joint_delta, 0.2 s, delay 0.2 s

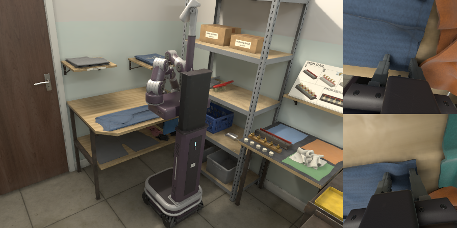R joints -3 65 -8 106 -1 17 3, 467 -168 819, 0 0 -100, 1 -100 0, 40. L joints -60 30 81 26 0 43 60, 277 -180 819, 0 0 -100, 1 -100 0, 42. Torso joints 745. Base. Camera -1263 1121 1744, 70 -57 -43, -61 -79 6

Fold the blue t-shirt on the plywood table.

R500509500494500496500500 L500514496494500495500498 B500500500
